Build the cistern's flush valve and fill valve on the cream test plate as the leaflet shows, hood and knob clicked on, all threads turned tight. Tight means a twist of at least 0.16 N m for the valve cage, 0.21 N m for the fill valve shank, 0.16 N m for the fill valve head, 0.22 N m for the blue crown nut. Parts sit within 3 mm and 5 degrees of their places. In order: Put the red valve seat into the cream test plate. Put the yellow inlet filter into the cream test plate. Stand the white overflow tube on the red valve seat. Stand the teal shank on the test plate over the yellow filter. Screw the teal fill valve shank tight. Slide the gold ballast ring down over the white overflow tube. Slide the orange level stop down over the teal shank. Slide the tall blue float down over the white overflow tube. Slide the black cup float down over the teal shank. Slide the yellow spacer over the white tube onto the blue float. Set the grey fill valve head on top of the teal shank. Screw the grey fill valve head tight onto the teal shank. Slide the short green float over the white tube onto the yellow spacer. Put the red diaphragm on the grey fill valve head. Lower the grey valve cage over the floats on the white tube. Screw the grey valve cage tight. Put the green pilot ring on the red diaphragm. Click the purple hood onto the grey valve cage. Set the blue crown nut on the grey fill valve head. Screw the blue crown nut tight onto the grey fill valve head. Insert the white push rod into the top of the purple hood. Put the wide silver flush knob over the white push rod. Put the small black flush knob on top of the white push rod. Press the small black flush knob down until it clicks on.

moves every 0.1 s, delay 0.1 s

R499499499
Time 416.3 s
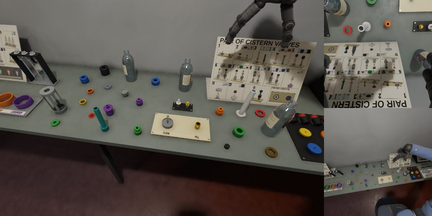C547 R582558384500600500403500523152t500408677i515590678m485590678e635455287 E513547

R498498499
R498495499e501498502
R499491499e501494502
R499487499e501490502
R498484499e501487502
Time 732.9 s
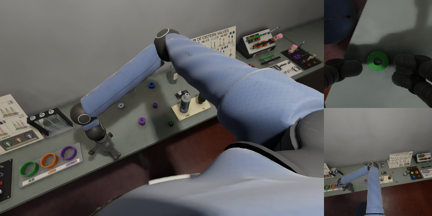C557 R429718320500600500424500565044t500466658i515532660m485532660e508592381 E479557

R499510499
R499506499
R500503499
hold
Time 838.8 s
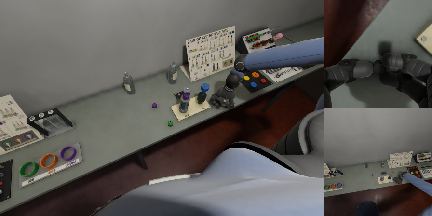C557 R600720400500600500411500546009t500482659i515514660m485513660e660561346 E479557

R499480499
R499477499
R500480499
R499487499
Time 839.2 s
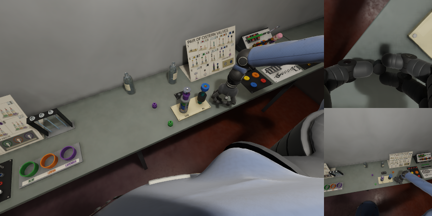C557 R600712400500600500411500546009t500482659i515514660m485513660e662559343 E479557

R499493499
hold
hold
hold
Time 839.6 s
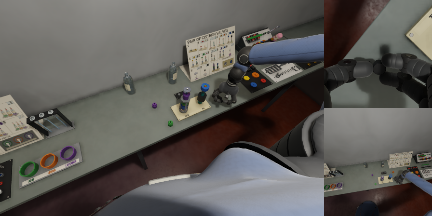C557 R599710400500600500411500546009t500482659i515514660m485513660e663558341 E479557

R499492498
R498484498500499500500
R496473499
R493462499500498500500e506490493
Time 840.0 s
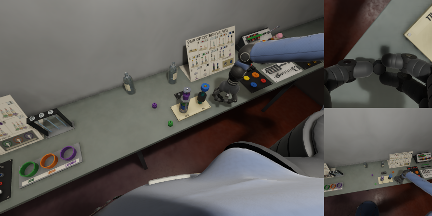C557 R599706400500600500411500545009t500482659i515514660m485513660e664557340 E479557

R491452498500497500500i500498499m500498498e506488492
R488447497499496500500t500502499e506487493
R482447497499495500500m500498499
R476451497499492499500
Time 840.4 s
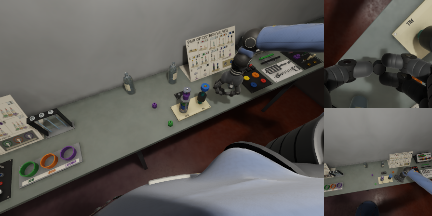C557 R595685400499600500409499540009t500482659i515514660m485513659e668552336 E479557

R468459497499489499500
R459465496499487499500
R452472495499484499500
R449478494499483500500e474490531
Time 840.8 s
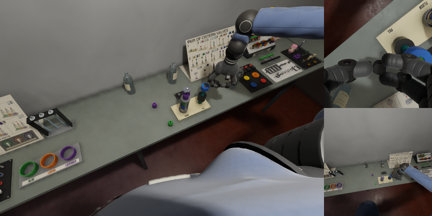C557 R580668398500600500403500524009t500482659i515514660m485513660e665548340 E479557

R447481495500483500500e473488532
R447482494500482500500e470491532
R446483493499481500500e467492533
R447484494499482500500e466491532
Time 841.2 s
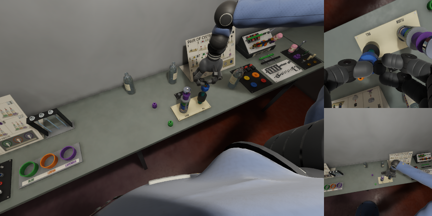C557 R557660396501600500400501497009t500482659i515514660m485513660e652542355 E479557

R451487495500484500500e467489529
R459492495500486500500e469488524
R471495496500491501500e478488515
R482497497500495501500e488491508
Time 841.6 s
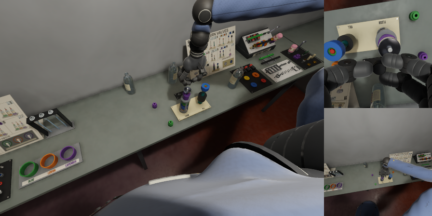C557 R538656394501600500403501474009t500482659i515514660m485513660e637537368 E479557

R493498497500497500500e494496504
R498499498
R499499499500500501500
hold
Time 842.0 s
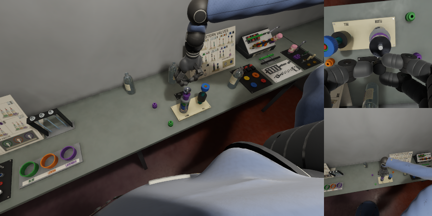C557 R535656394501600500404501470009t500482659i515514660m485513660e632535371 E479557

R499499498
R500501496
R501503493
R502507489
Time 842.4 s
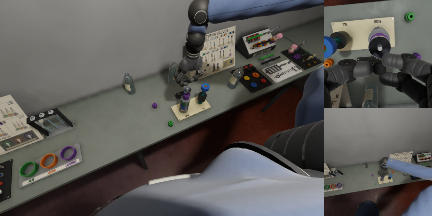C557 R535657393500600500404500471009t500482659i515514660m485513660e633536370 E479557

R502509487
R502508489
R501505493
R500502496
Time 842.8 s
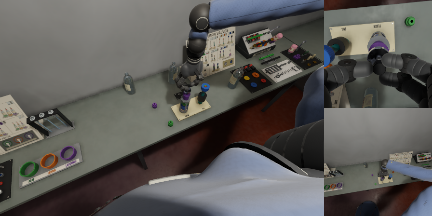C557 R536661389500600500404500471009t500482659i515514660m485513660e634538370 E479557

hold
hold
hold
R499500498
R499503498
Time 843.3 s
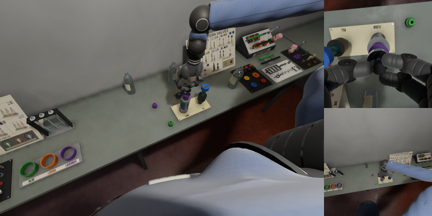C557 R536662389500600500404500471009t500482659i515514660m485513660e634538370 E479557

R500505499
R500504499
R499503498
hold
